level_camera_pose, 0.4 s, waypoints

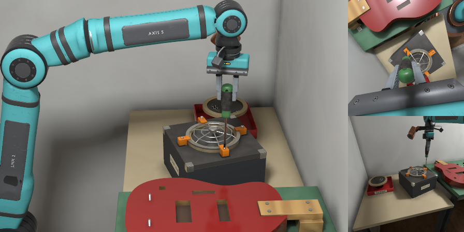R 137 718 1461, 0 100 0, -98 0 19, 31. Base. Camera 1814, -1 47 88, 100 2 0
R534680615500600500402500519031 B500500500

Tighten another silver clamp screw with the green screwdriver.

R534680615499600500471500596022
